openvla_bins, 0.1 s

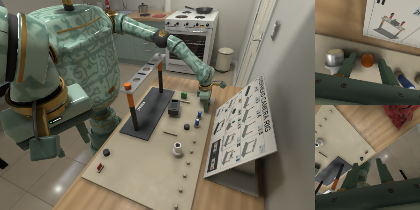R -173 78 326, -8 66 74, -76 44 -47, 41. L 278 11 899, 23 79 57, -38 61 -69, 54. Base. Camera 632, -5 -76 -64

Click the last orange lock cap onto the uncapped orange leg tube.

128 128 128 128 128 128 94 128 128 128 128 128 128 125 128 128 128
